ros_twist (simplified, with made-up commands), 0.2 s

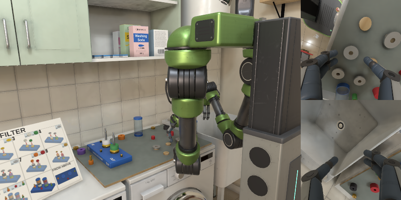R 535 -423 126, 18 -15 -97, -73 64 -24, 62, tips 0 -40 146, 12 39 147, -12 39 147. L 434 -75 61, 0 0 -100, 93 36 0, 63, tips 0 40 146, 12 -40 147, -12 -39 147. Base. Camera -416 737 546, 79 -58 -21, -60 -80 -3

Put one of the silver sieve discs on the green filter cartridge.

right_twist: {linear: {x: 0.000, y: 0.000, z: 0.000}, angular: {x: 0.00, y: 0.00, z: 0.00}}
right_gripper: {position: 0.063}
right_thumb: {thumb_x: 0.000, thumb_y: 0.000, thumb_z: 0.000}
right_index: {index_x: 0.000, index_y: 0.000, index_z: 0.000}
right_middle: {middle_x: 0.000, middle_y: 0.000, middle_z: 0.000}
left_twist: {linear: {x: -0.004, y: 0.001, z: -0.076}, angular: {x: 0.00, y: 0.00, z: 0.00}}
left_gripper: {position: 0.053}
left_thumb: {thumb_x: 0.000, thumb_y: -0.005, thumb_z: 0.000}
left_index: {index_x: 0.000, index_y: 0.005, index_z: 0.000}
left_middle: {middle_x: 0.000, middle_y: 0.005, middle_z: 0.000}
cmd_vel: {linear: {x: 0.000, y: 0.000}, angular: {z: 0.00}}
